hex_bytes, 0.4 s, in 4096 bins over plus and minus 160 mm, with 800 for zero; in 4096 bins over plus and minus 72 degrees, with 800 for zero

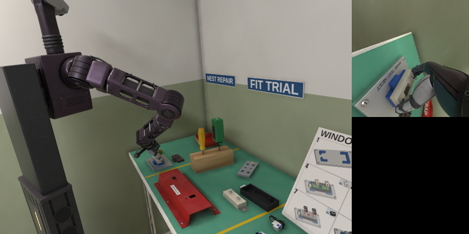R -148 511 1076, 48 85 20, -40 0 92, 75, tips 12 -4 104, 20 84 105, 5 84 105, -9 36 47, -18 36 43. Base. Camera 549, -3 28 96, 99 11 0

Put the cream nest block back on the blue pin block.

7EA7FB7E88008008000007ED6707F18008E17D98058DB804800800800800800800800800800
